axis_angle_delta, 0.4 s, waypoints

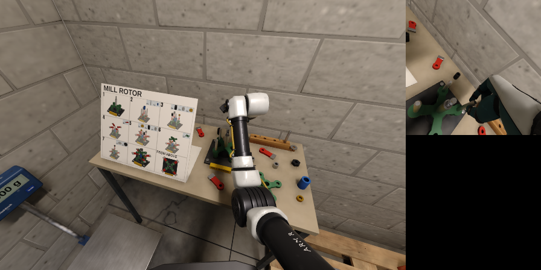R 646 -185 152, 1 0 -100, 100 -2 1, 1, tips 15 34 124, 16 57 125, 6 44 64, -10 41 58, -22 41 52. Base. Camera 91 -6 622, 74 -3 -67, -4 -100 0

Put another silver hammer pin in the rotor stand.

position: 0.0 0.0 -2.9; rotation: 0.17 -0.96 -0.23 0.9; gripper: 0.0; thumb: 0.1 0.8 -0.3; index: 0.1 -0.7 -0.2; middle: 0.0 0.0 0.0; ring: 0.0 0.0 0.0; little: 0.1 -0.1 0.0
base: 0.0 0.0 0.1
